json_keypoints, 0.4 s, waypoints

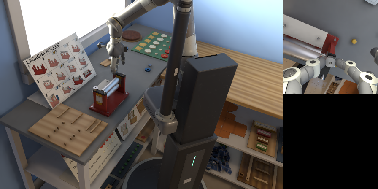R 417 238 1028, -2 1 -100, 87 -50 -2, 19, tips 0 -23 176, 30 95 176, 0 20 178, -30 95 176. Base. Camera -822 657 1870, 71 -35 -62, -38 -92 8
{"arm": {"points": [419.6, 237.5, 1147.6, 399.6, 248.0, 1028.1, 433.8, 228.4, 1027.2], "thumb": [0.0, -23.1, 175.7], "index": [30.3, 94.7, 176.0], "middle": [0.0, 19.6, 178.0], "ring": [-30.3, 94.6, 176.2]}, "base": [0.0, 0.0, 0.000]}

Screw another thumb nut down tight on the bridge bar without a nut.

{"arm": {"points": [416.8, 235.2, 1148.4, 412.7, 249.1, 1028.7, 418.8, 225.3, 1028.2], "thumb": [0.0, -14.9, 173.1], "index": [30.3, 95.4, 176.0], "middle": [0.0, 7.4, 173.7], "ring": [-30.3, 94.9, 176.3]}, "base": [0.1, 0.0, 0.001]}
